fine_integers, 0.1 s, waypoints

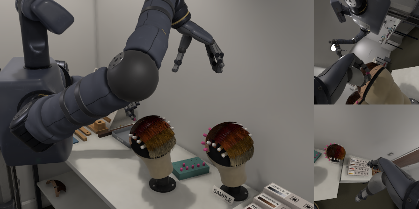R 487 -148 618, 0 0 -100, 100 0 0, 96, tips 15 -12 123, 21 106 124, 4 106 125, -13 107 122, -28 104 102. L 375 290 286, 25 -75 -62, 43 65 -62, 0, tips 15 -36 124, 16 -57 125, 6 -45 62, -10 -42 56, -22 -42 51. Base. Camera 189 -1001 849, 20 91 -36, 98 -21 3
48697,-14809,61832,-22225,-22188,15,9600,1494,-1205,12306,2111,10564,12424,395,10632,12532,-1255,10668,12163,-2815,10435,10223,37510,29026,28571,4318,24655,-10735,30,1488,-3595,12352,1593,-5739,12495,634,-4509,6249,-991,-4209,5602,-2181,-4193,5101,0,0,0

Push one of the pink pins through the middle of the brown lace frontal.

48736,-14839,61843,-22224,-22192,11,9600,1492,-1200,12307,2113,10562,12425,393,10631,12533,-1256,10666,12164,-2815,10434,10224,38001,28447,28055,4258,24708,-10688,28,1900,-6046,11303,2102,-3280,11341,624,-4524,6319,-991,-4309,5602,-2114,-4105,5159,-21,0,8
